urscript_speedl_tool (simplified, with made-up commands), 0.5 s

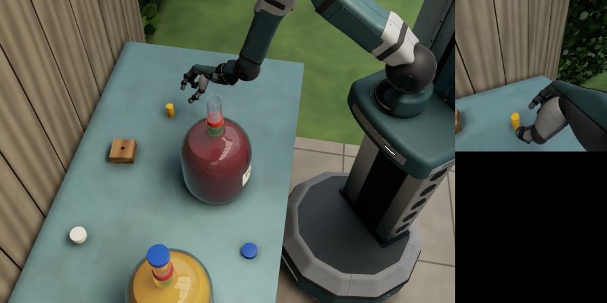R -126 1090 1005, -58 76 -28, -46 -3 89, 27, tips 15 17 124, 15 76 125, 6 44 74. Base. Camera 1202, 0 81 58, 100 0 0

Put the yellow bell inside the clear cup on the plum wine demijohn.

speedl(in_tool([-0.037, 0.049, 0.052, -0.05, 0.05, 0.05]), a=5)
rq_move(181)
set_thumb([0.000, 0.000, 0.000])
set_index([0.000, 0.000, 0.000])
set_middle([0.000, 0.000, 0.000])
set_base([0.000, 0.000, 0.000])
